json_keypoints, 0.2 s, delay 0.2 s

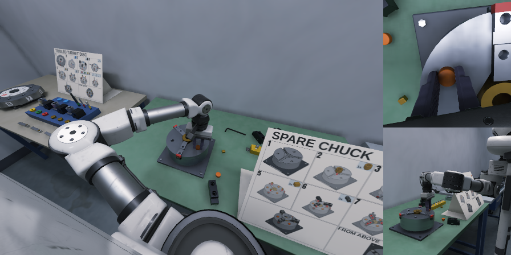R 611 134 122, -9 -1 -100, -13 99 0, 22. Base. Camera 247 29 614, 67 25 -70, 35 -94 0
{"arm": {"points": [622.5, 135.3, 241.3, 613.8, 112.9, 121.9, 608.4, 154.4, 121.8]}, "base": [0.0, 0.0, 0.000]}

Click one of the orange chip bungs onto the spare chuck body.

{"arm": {"points": [622.3, 136.0, 243.3, 614.4, 106.4, 123.9, 607.1, 162.7, 123.9]}}
